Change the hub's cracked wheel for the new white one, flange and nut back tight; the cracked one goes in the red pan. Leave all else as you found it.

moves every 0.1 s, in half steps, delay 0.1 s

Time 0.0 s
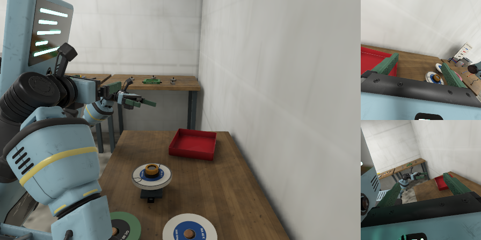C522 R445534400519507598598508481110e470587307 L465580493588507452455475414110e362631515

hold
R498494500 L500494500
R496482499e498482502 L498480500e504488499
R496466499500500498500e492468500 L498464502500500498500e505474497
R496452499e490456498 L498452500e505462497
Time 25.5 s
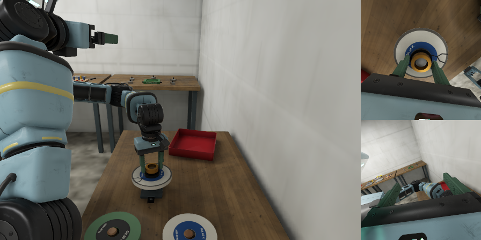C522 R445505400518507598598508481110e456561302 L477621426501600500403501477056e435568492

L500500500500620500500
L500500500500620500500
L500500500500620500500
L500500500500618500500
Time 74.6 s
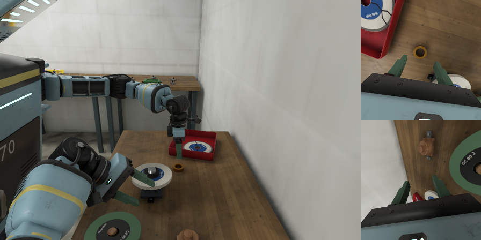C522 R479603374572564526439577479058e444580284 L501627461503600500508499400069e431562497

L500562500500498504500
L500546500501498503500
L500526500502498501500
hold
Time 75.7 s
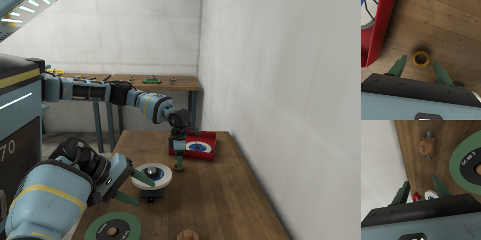C522 R479603374572564526439577479058e444580284 L501637461501600500510500401069e433567495

L500528500
L500530500
L503522499
hold
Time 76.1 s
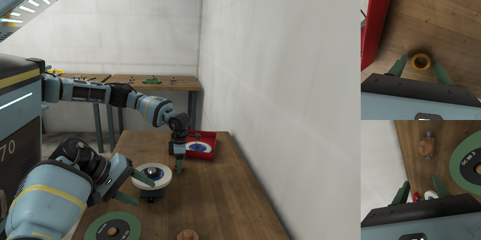C522 R479603374572564526439577479058e444580284 L501643461501600500510500401069e433570493

L500504500
hold
L500500500500500500466
hold
hold
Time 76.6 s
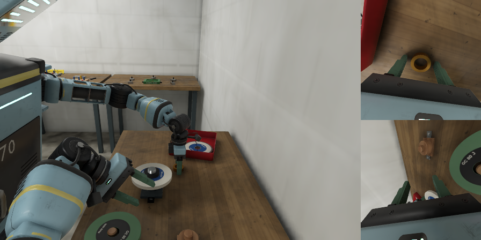C522 R479603374572564526439577479058e444580284 L501643461501600500510500401056e433570493

hold
hold
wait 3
L500486500
L500468500
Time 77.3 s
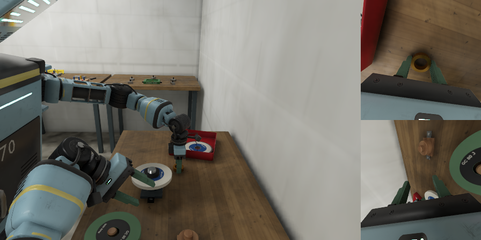C522 R479603374572564526439577479058e444580284 L501643461500600500510500401046e433570493

L500446500
L500432500500496500500
L500422500500484500500
L498422499499470502500
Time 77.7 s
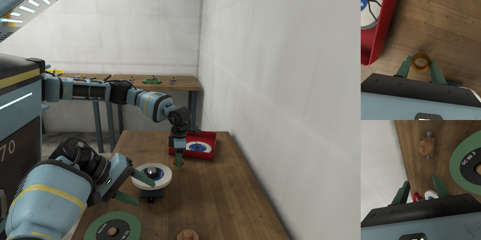C522 R479603374572564526439577479058e444580284 L501631461501600500513500401046e432563496

L498422499499456502500e501460509
L496424494500448500500e499460506
L481450472500446500500e498476506
L466476448500444500500
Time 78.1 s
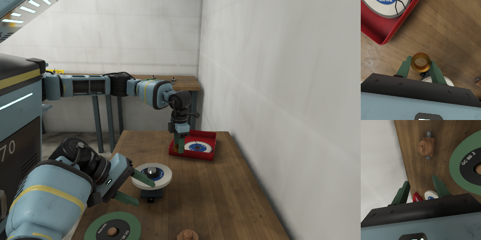C522 R479603374572564526439577479058e444580284 L500615460501600500544500410046e432556498

L453500436499444502500
L453500432500444500500
L451502431500444500500
L450502428500444500500
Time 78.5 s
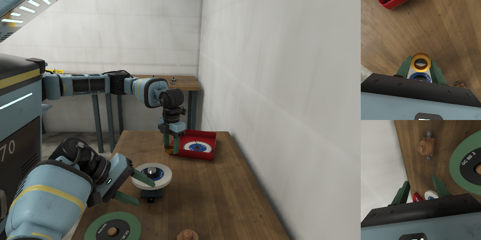C522 R479603374572564526439577479058e444580284 L491614446501600500577499436046e432557497

L452502429499446502500
L455502433499448502500
L462502442500454500500
L468500453500462500500
